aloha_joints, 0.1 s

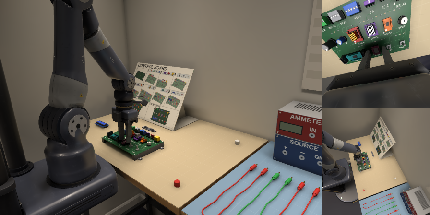R joints -12 19 125 1 41 11, 301 57 899, -8 0 -100, 0 -100 0, 35. Torso joints 501. Base. Camera -193 -690 1315, 65 69 -32, 72 -69 -4
[-0.216, 0.329, 2.176, 0.026, 0.716, 0.201, 0.31, 0.501, 0.000, 0.000, 0.000]

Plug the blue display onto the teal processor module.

[-0.277, 0.281, 2.135, 0.023, 0.805, 0.212, 0.31, 0.501, 0.000, 0.000, 0.000]
